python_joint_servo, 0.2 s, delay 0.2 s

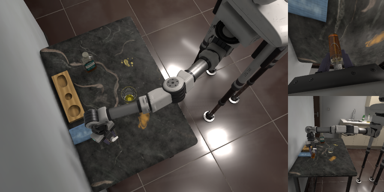R joints -18 100 112 40 80 95 53, 917 57 846, -10 28 -95, -95 -32 1, 35. Torso joints 559. Base. Camera 926 329 2102, -20 -27 -94, -84 55 2
arm.servo_j([-0.312, 1.739, 1.962, 0.697, 1.398, 1.651, 0.917])
arm.gripper.move(0.035)
torso.move(0.559)
base.move(0.000, 0.000, 0.000)

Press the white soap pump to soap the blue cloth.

arm.servo_j([-0.187, 1.730, 2.100, 0.663, 1.516, 1.772, 0.916])
arm.gripper.move(0.025)
